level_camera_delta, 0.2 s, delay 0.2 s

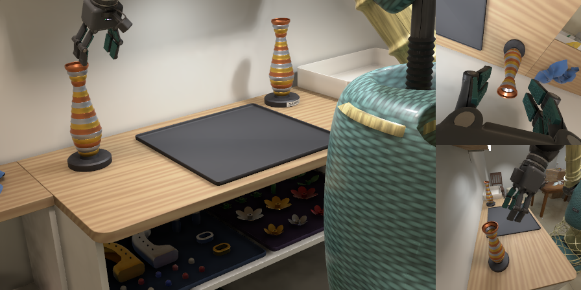R -320 346 1533, -30 88 36, -77 0 -64, 73. Camera 669, -2 37 93, 100 5 0

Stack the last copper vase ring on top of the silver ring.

R532495481499500499500
